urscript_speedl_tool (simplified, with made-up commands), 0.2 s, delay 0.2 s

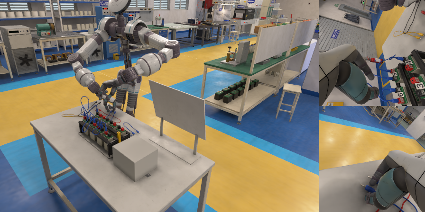R -398 899 1722, 3 100 -1, 100 -3 -8, 9, tips 22 37 153, 23 79 155, 8 54 93. L -362 629 1371, -42 76 -49, 84 13 -52, 9, tips 22 -37 153, 24 -79 155, 9 -54 92. Base. Camera 920, 1 44 90, 100 -3 0

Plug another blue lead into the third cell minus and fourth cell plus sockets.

right: speedl(in_tool([0.000, 0.000, 0.000, 0.00, 0.00, 0.00]), a=5)
right: rq_move(249)
right: set_thumb([0.002, 0.010, 0.000])
right: set_index([0.002, -0.010, 0.000])
right: set_middle([0.000, 0.000, 0.000])
left: speedl(in_tool([0.000, 0.000, 0.000, 0.00, 0.00, 0.00]), a=5)
left: rq_move(236)
left: set_thumb([0.000, 0.000, 0.000])
left: set_index([0.000, 0.000, 0.000])
left: set_middle([0.000, 0.000, 0.000])
set_base([0.000, 0.000, 0.00])
